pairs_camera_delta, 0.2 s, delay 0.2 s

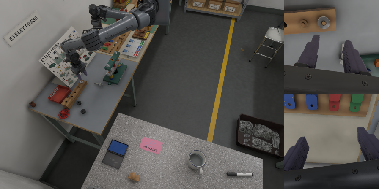R -389 -571 1594, 3 56 83, -12 82 -55, 94. L -454 -141 1337, 4 56 83, 58 -69 44, 46. Base. Camera 1919, -4 -56 -83

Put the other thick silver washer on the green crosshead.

R: position x=+0 y=+0 z=+0 rotation rx=+0.0 ry=+0.0 rz=+0.0 | L: position x=-28 y=+17 z=+13 rotation rx=-0.2 ry=-0.4 rz=+0.2 | base forward=+0 left=+0 turn_left=+0.0
